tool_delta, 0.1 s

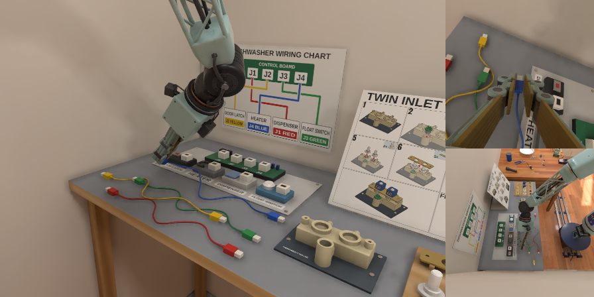R -159 310 826, -48 74 48, 50 -21 84, 15. Base. Camera 379, 1 33 94, 100 -3 0

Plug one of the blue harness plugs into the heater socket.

R500504481495485478485 B500500500
